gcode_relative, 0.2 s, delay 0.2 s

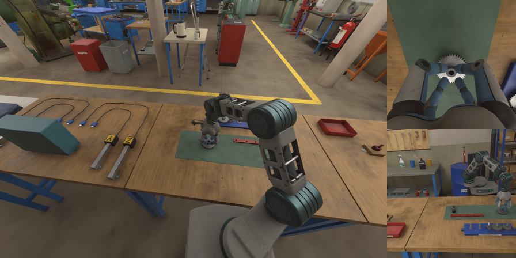R 535 113 41, 0 0 -100, 67 -75 0, 30, tips 0 -25 156, 23 0 156, 0 24 156, -23 0 156. Base. Camera 19 169 697, 67 5 -74, 7 -100 0

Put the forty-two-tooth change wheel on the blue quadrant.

G91 G1 X0.8 Y0.6 Z-0.9 A0.0 B0.0 C0.0 S36.0
